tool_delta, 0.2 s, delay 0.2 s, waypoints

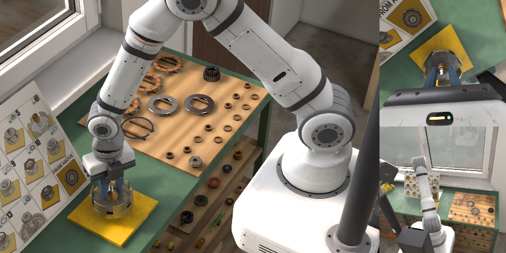R -162 1112 1027, 0 100 0, 86 0 51, 28. Base. Camera 1192, 1 66 75, 100 -2 0

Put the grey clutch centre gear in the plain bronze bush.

R499500496501500500506 B500500500
